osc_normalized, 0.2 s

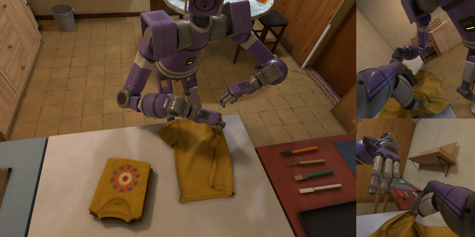R 427 -32 943, 14 60 -79, 70 50 50, 0, tips 13 45 124, 20 50 126, 4 51 126, -13 47 122. L 344 51 973, -7 -20 -98, 17 96 -21, 40, tips 15 -19 124, 21 -74 125, 4 -74 125, -13 -75 122. Base. Camera 856 -467 1695, -55 28 -79, 40 92 5

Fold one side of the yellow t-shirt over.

[0.000, 0.000, 0.000, 0.000, 0.000, 0.000, 1.00, 0.000, 0.000, 0.000, 0.000, 0.000, 0.000, 0.000, 0.000, 0.000, 0.000, 0.000, 0.000, -0.011, -0.053, -0.037, 0.028, -0.001, -0.014, -0.03, -0.001, 0.030, 0.000, 0.000, -0.027, 0.001, 0.000, -0.030, 0.000, 0.000, -0.035, 0.000, 0.000, 0.000, 0.000]
